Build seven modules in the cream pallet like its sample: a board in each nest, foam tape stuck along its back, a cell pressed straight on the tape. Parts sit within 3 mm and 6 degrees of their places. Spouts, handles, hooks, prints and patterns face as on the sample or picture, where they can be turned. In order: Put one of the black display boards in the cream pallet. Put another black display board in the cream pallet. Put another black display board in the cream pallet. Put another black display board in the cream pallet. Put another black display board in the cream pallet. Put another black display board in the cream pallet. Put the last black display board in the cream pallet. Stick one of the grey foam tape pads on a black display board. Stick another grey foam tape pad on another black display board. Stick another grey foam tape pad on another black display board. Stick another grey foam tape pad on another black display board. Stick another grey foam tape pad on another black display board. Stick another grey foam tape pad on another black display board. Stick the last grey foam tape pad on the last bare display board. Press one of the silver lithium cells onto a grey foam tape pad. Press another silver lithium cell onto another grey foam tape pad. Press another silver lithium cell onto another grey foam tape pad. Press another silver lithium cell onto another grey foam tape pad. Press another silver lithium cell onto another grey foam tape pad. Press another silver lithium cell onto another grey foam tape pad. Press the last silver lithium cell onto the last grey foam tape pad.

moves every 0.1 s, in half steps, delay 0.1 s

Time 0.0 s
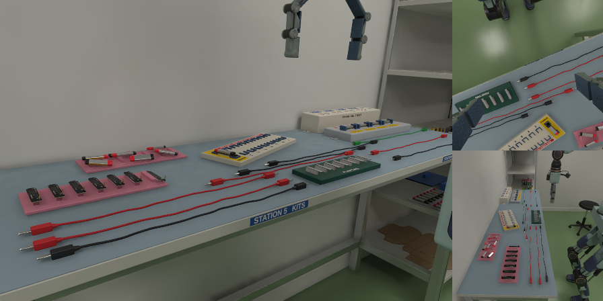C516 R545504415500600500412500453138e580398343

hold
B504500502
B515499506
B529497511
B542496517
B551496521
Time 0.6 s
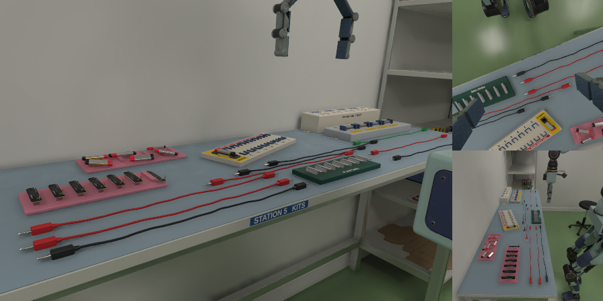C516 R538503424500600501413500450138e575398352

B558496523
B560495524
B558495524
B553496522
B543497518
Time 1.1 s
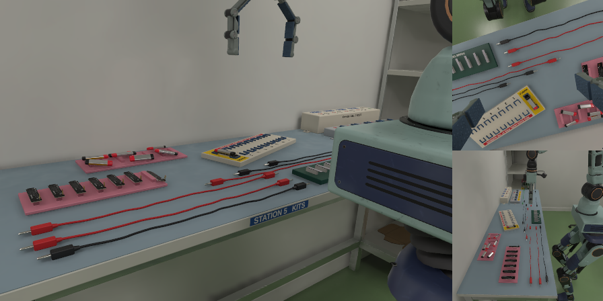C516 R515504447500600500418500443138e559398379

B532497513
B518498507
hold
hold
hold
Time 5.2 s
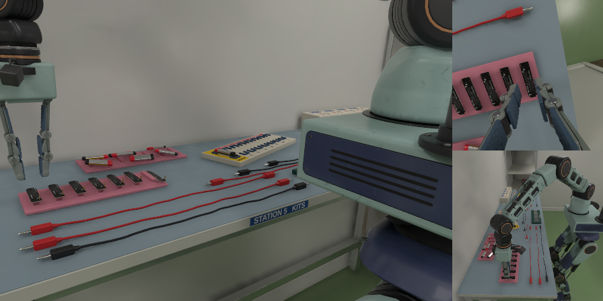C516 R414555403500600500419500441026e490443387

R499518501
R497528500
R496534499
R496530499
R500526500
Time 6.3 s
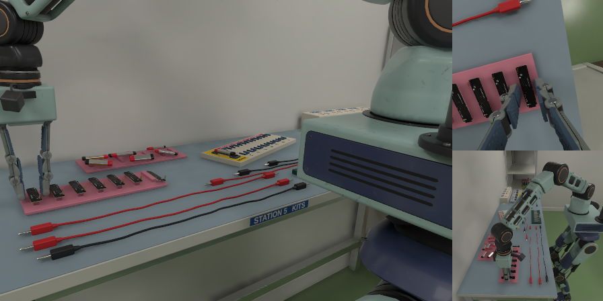C516 R413565403500600500419500441025e487449388

hold
hold
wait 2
R500498500
R500492500
R501484501
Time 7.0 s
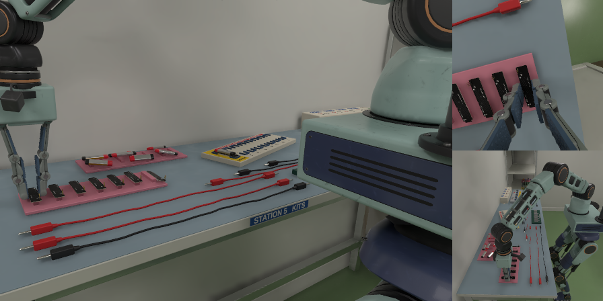C516 R413565403500600500419500441016e487449388

R509474508
R520466517
R536466532500498500500
R551472548500496500500
R566478562499494499500
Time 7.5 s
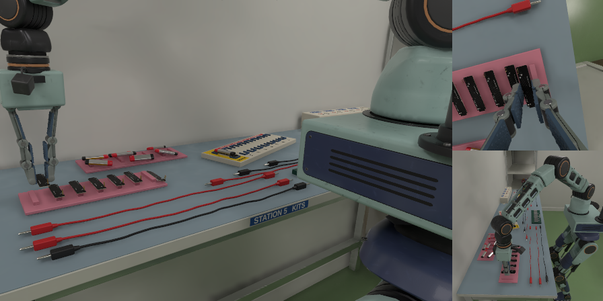C516 R421557410499600500420500440016e493439391

R574482570499494499500
R577486573500492500500
R577488573501492499500
R577490573501492499500
R579492574501492499500
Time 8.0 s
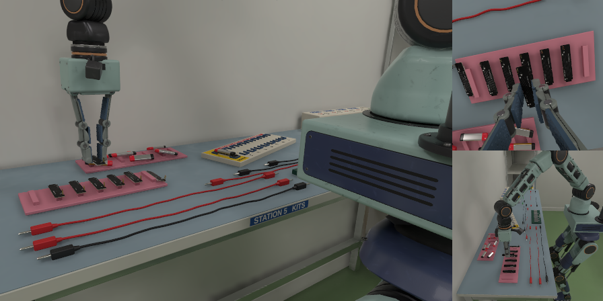C516 R439553427499600500424499435016e505428401

R579494571500492500500
R579496571500492497500
R577496573500490497500
R577496573500490500500
R577498573500492500500
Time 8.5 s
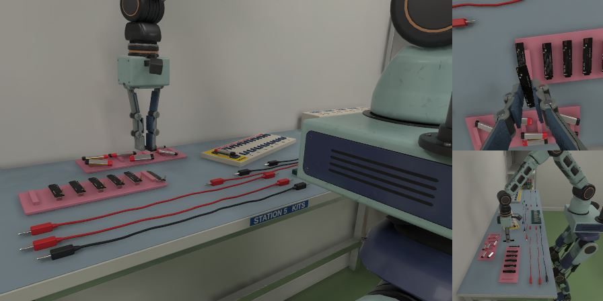C516 R463551448500600500431500428016e517422411

R579500574501492499500
R576500574501492499500
R579500574500492500500
R580500573500492500500
R579502571501492499500
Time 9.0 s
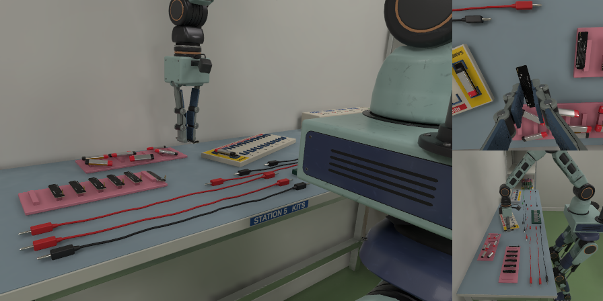C516 R483551466500600500436499423016e529421421

R576504571501492499500
R573506568500492500500
R569506564500494500500
R560508556501496499500
R546510542501496499500
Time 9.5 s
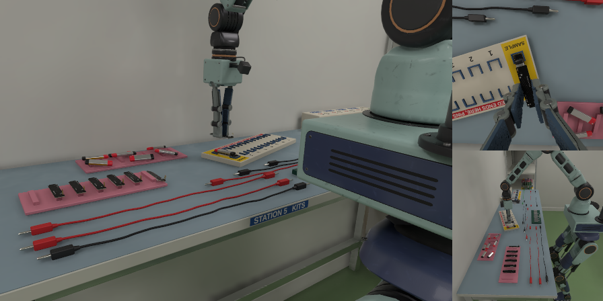C516 R504553486500600499441500419016e538424430

R534510534
R520512520
R509512508
R501508501
R500502500
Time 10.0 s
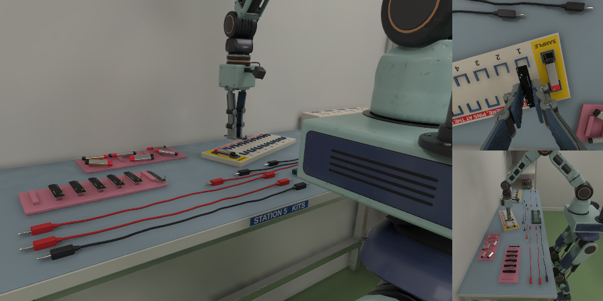C516 R509556490500600500442500418016e540426434

hold
hold
R500508500
R500518500
R501526499
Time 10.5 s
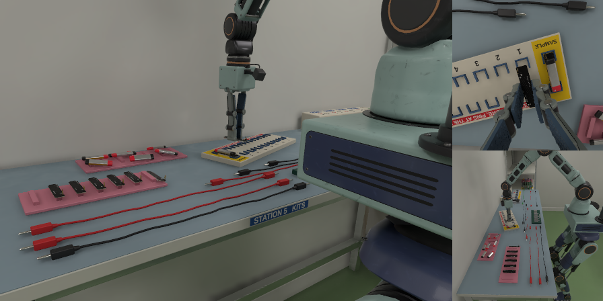C516 R509558490500600500442500418016e540427434

R503530497501498501500
R503528497
R501524499
R500516500
R500508500
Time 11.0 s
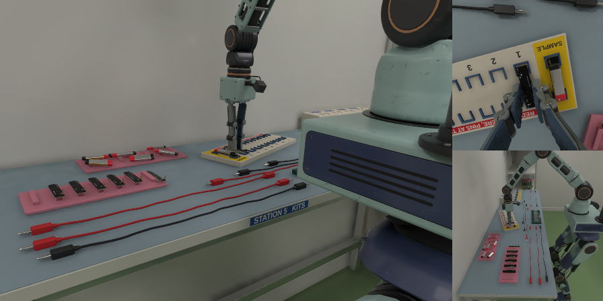C516 R510564490500600501443500418016e539431437

R500502500
hold
hold
R500500500500500500510
R500500500500500500509
hold
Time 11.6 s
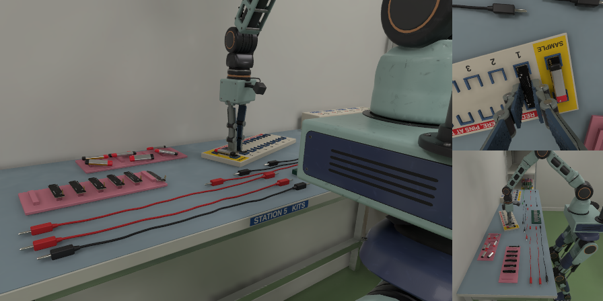C516 R510565490500600501443501418026e539431437

hold
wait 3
R500494500
R499484499
R491474492
R479470482499502499500
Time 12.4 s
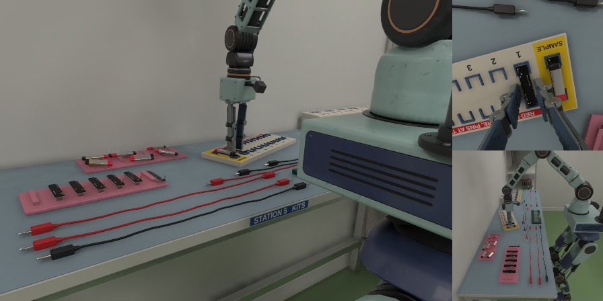C516 R509562489500600501443500418025e539429435

R460474464499504499500
R444478448500504500500
R431482436500506500500
R424486429500508500500
R421492426499508501500
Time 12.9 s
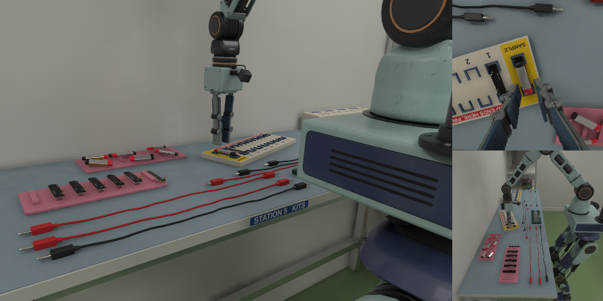C516 R496556477500600501439501420025e531424426

R421492426499508501500
R423494427500510500500
R421496426499510499500
R421496426499510499500
R423496427499510501500
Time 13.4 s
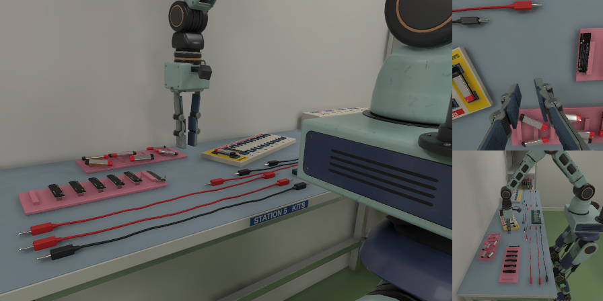C516 R472554455501600500432501427025e520423415

R421498426499510501500
R421500426500510500500
R421500426500508500500
R423500427499508501500
R423502427499510501500
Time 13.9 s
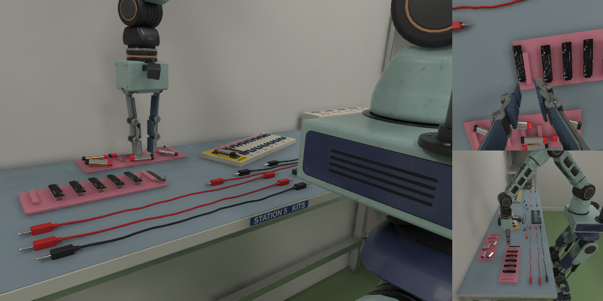C516 R450554435500600500426500433025e508426404

R423504427500510500500
R423504427500508500500
R423504427500508503500
R431506436500506503500
R440508444499506501500
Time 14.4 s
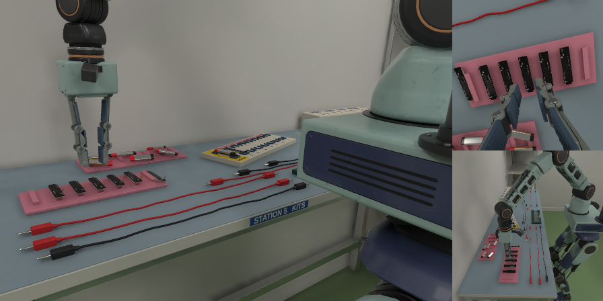C516 R429555416500600500421500439025e497434394

R451510455
R464512468500502500500
R479514482
R490512493
R499508499
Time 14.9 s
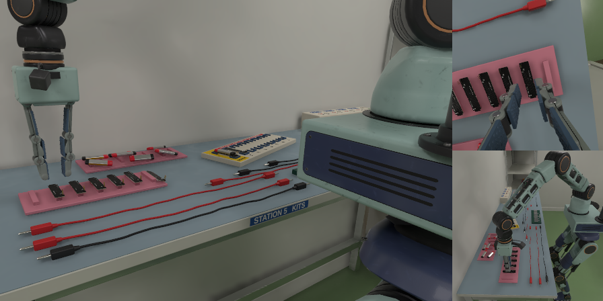C516 R421558409501600500419501441025e492440390

R500502500
hold
hold
R500506500
R500512500
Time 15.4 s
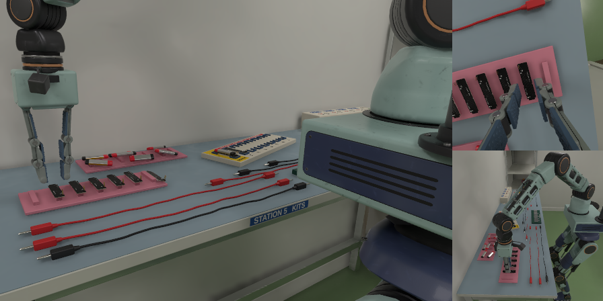C516 R421559409500600500419500441025e492440390

R500518500
R500522500
R500520500
R500516500
R500510500
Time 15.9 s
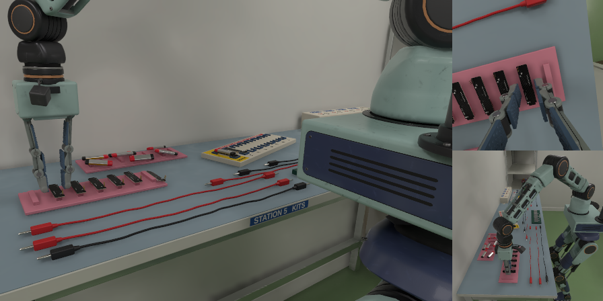C516 R421564409500600500419500441025e490443390

R500506500
R500504500
R500502500500500500486
hold
hold
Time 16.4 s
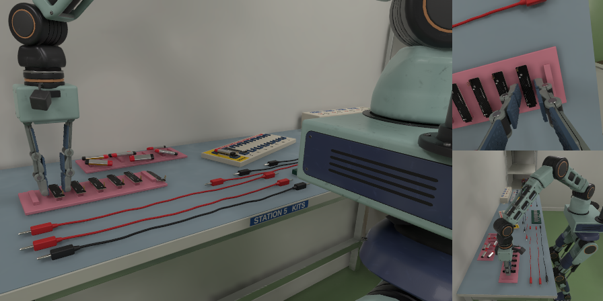C516 R421565409500600500419500441017e490444390

hold
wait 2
R500498500
R500492500
R501484501
R510476510
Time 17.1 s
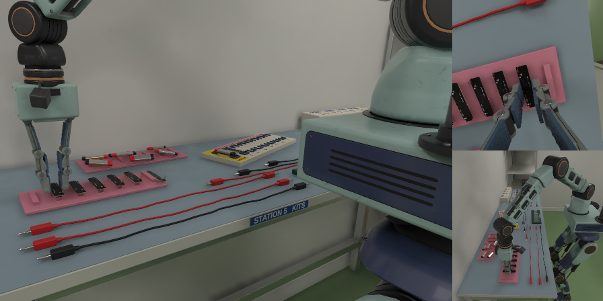C516 R421563409500600500419500441016e490443390

R520470520
R537474536500498500500
R554482550500496500500
R567486566500494500500
R573486571500494500500
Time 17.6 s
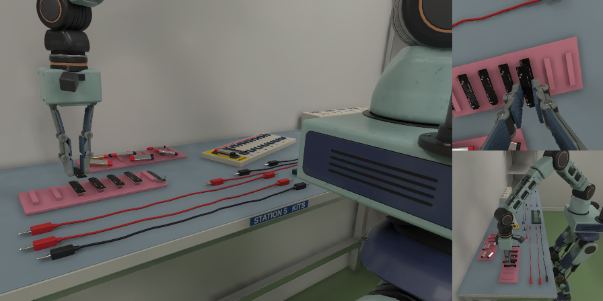C516 R433557420499600500421500439016e498433396

R576490571499492499500
R577494573500492497500
R576494574501492499500
R576494574500492500500
R576496574500492500500
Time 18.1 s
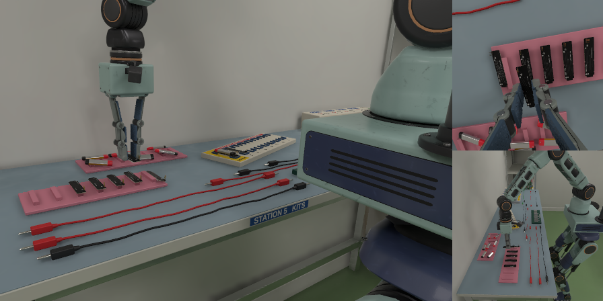C516 R456555441499600500426499432016e510426407

R577498576501492499500
R576498574501492499500
R574498573500490500500
R576498574500490500500
R576500574501492499500
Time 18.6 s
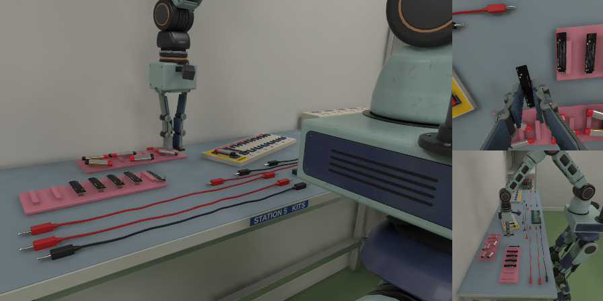C516 R475555460499600500432499427016e522423417

R574502573501492499500
R579502574501492499500
R579502574500492500500
R577504576500492500500
R573504574501492499500
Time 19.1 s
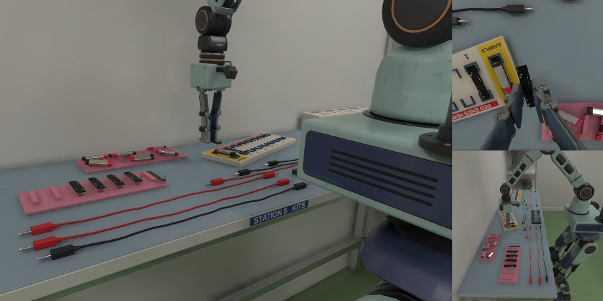C516 R498555482500600500438500421016e533424428

R573506571501492499500
R566506564500494500500
R559508557500496500500
R546510545
R534512534503498500500
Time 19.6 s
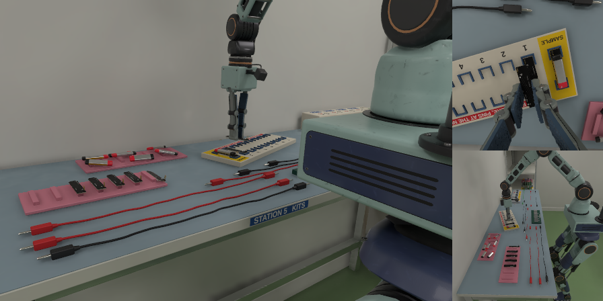C516 R513557496500600499442500419016e542429437

R520512520
R509512508
hold
R500502500
hold
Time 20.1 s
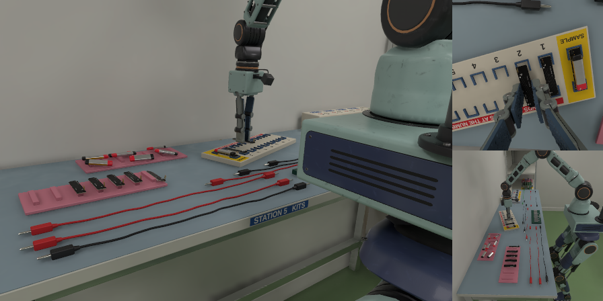C516 R516560498500600501442501418016e543431438

hold
R500508500
R500516500
R499522501
R500522500
R499516499
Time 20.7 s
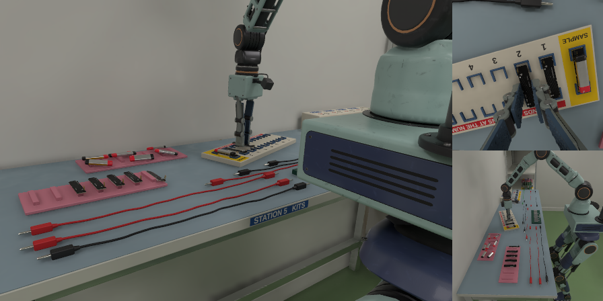C516 R516564498500600501442500418016e543433440

R499508499
R500504500
hold
hold
R500502500499498501510
R500502500500498500509
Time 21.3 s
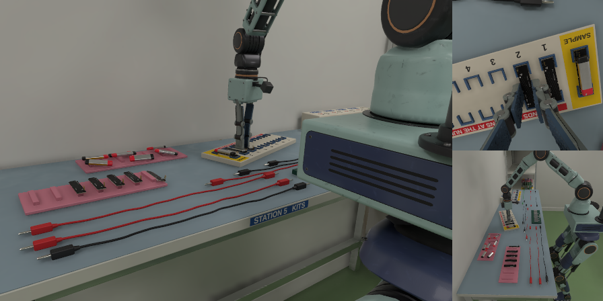C516 R516565498500600500443500418018e543434441

R500502500500500500500
hold
hold
hold
R500498500
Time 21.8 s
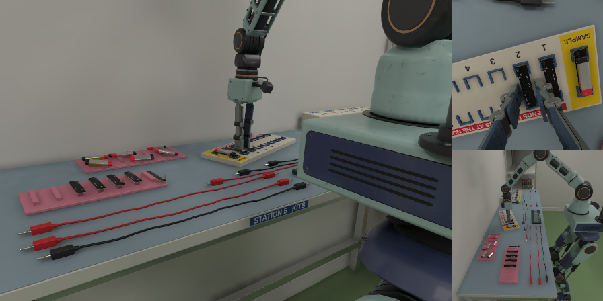C516 R516565498500600500443500418025e543434441

R500490500
R496480496
R489470486
R471468472500502500500
R453474454500504500500
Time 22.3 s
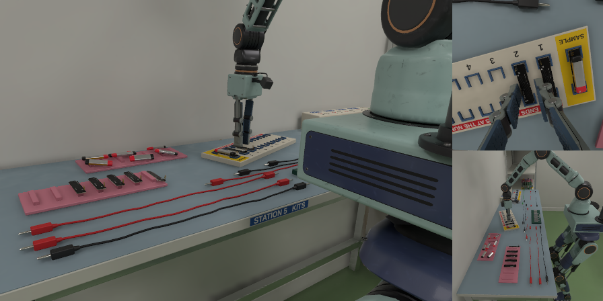C516 R513559495499600500442500418025e542430437

R439482440499506499500
R429486430499508499500
R424488426500508500500
R424490423500508500500
R424492423500508500500
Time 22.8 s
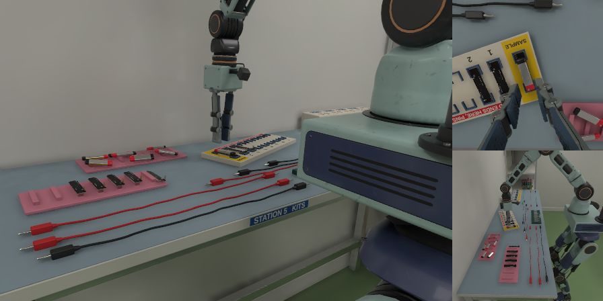C516 R493555476500600501437500422025e531424426

R424494426500510500500
R424496426497510500500
R423498424497510500500
R423498424500510500500
R423498422500510500500
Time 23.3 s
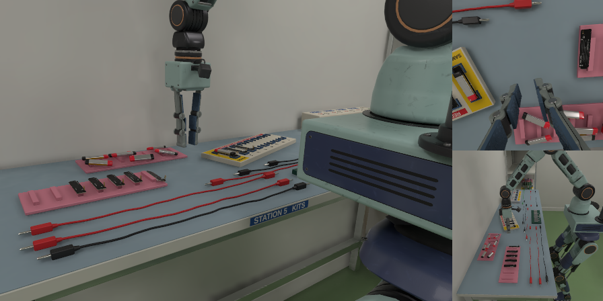C516 R472554456500600500430501429025e520423415

R424500423499508501500
R423502424499508501500
R424500426500510500500
R423500424500510500500
R424504426499508501500
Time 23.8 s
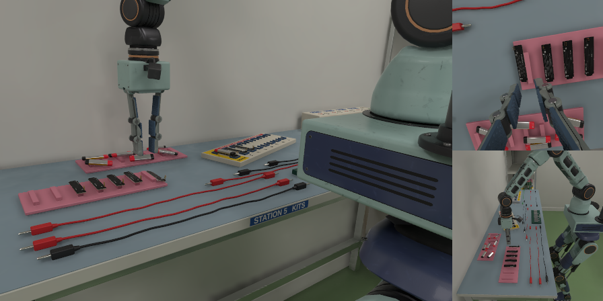C516 R453554438500600500424501435025e508426404

R424506426499508501500
R429506430500508500500
R437506436500506500500
R447508448499504501500
R459510459500504503500
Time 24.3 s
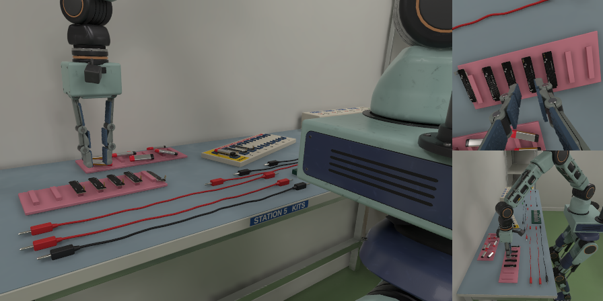C516 R434555419501600500420501440025e498433395

R473514473
R486514486
R496510499
R499504501
hold
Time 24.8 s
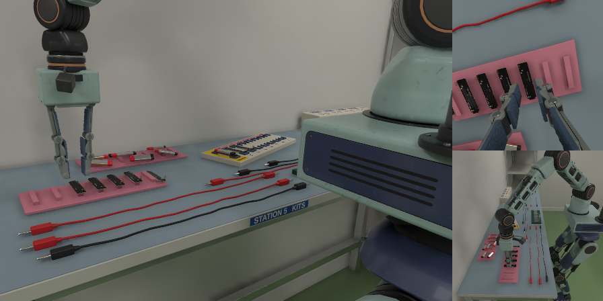C516 R429558414500600500419500441025e496435393

hold
R500500500
R500502500
R500508500
R500516500
R501522499
R501522499
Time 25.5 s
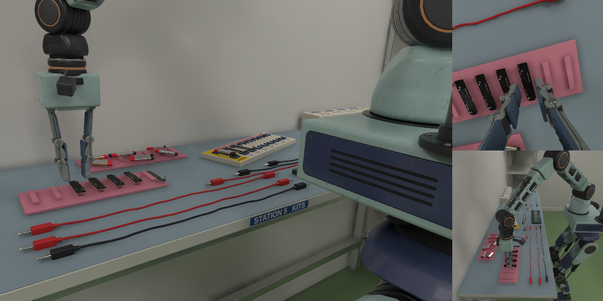C516 R429561414500600500419500441025e495437393

R500518500
R499512501
R500508500
R500506500
hold
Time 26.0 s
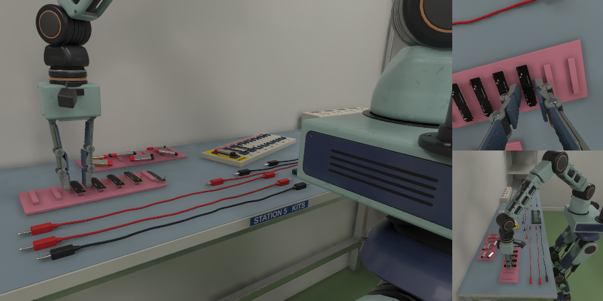C516 R429565414500600500419500441025e494439393

R500500500
R500498500499500499487
hold
R500500500500500500500
hold
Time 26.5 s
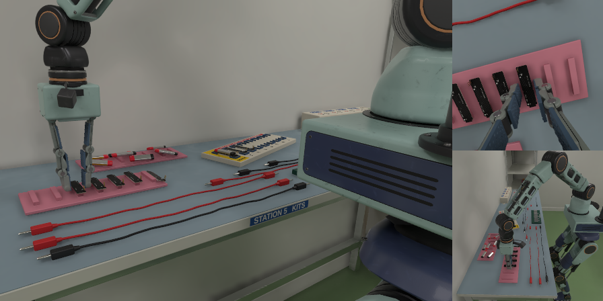C516 R429565414500600500419500441017e494439394

hold
hold
R500500500500500500495
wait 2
R500494500
R501486501
R510476510
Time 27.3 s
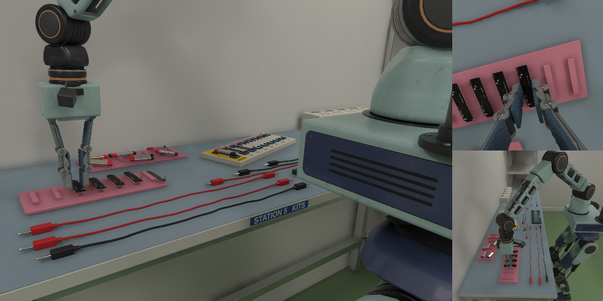C516 R429563414500600500419500441016e494438393

R520470520
R536472538500498500500
R553482552500496500500
R564486566499494499500
R572488573500492497500
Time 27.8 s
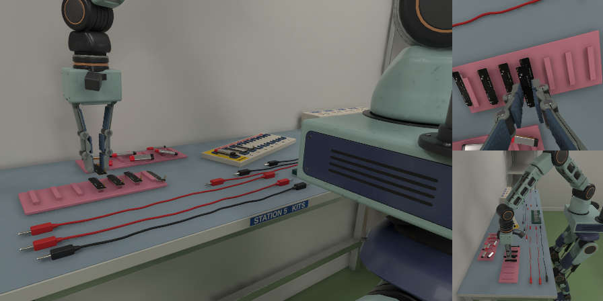C516 R442557428500600500421500438016e502430399

R573490574501492499500
R574494576500492500500
R576494577500492500500
R576496577500492500500
R573496574501492499500
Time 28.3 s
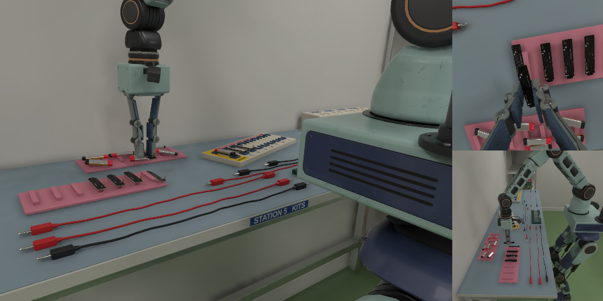C516 R461555446499600500426499433016e514425410

R574498576501492499500
R576498577501492499500
R574498576500492500500
R573498574500490500500
R574500576500490500500
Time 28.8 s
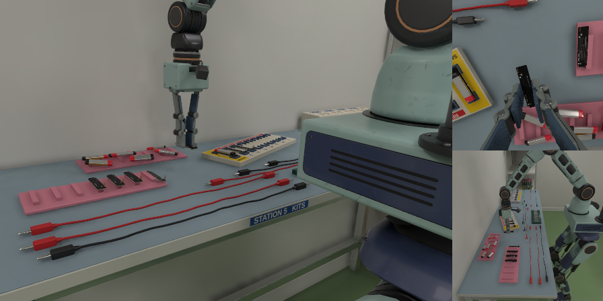C516 R484555468500600500433500426016e525423421

R574502576501492499500
R574502578501492499500
R574502578501492499500
R574502576500492500500
R573504574500492500500
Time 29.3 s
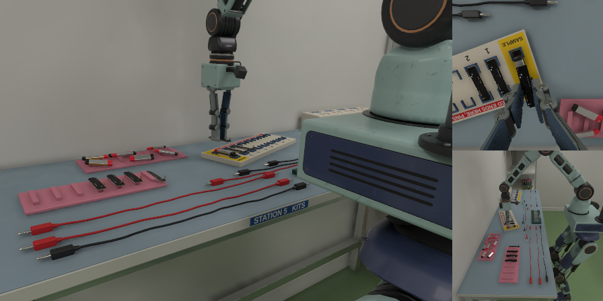C516 R504555489500600500439500421016e537426432

R570506571501494501500
R564508566503494500500
R557506559
R547510546501496499500
R534512534
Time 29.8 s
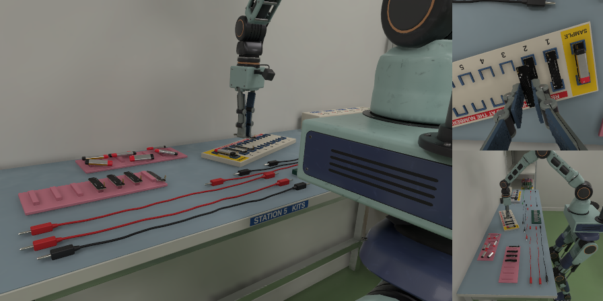C516 R519557504500600500442500418016e546432440

R519512521
R507512510
hold
R499502499500500500500
hold
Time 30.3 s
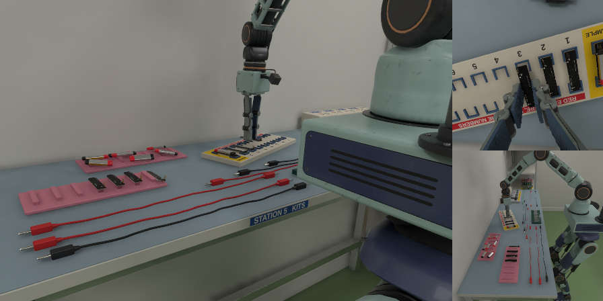C516 R522560506500600500442500418016e547434442

R500500500
hold
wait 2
R501500499
hold
hold
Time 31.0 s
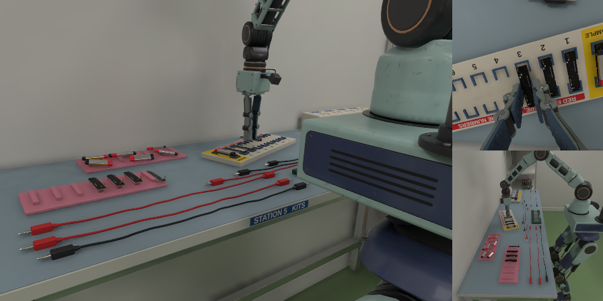C516 R522560506500600500442500418016e547434442

hold
R499508501
R499516501
R499522501
R500520500
R500516500
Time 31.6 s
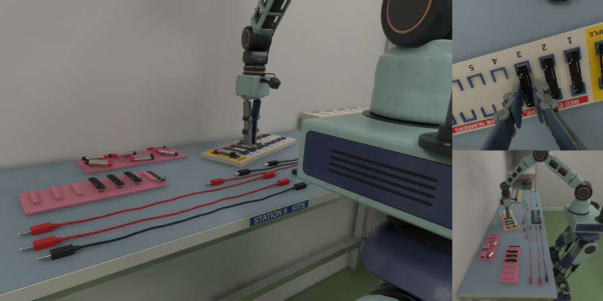C516 R522564506500600500442500418016e546437444

R500510500
hold
R500502500
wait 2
R500502500500500500510
R500502500500500500509
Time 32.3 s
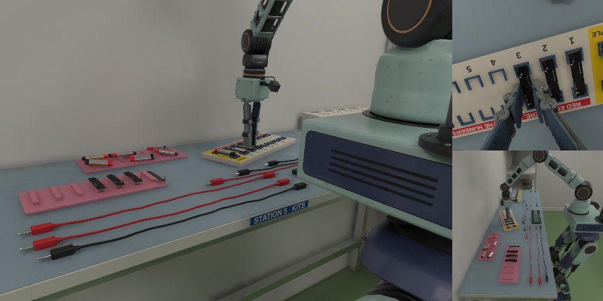C516 R522565506500600500442500418023e546437444

hold
hold
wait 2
R500498500
R500490500
R494480494
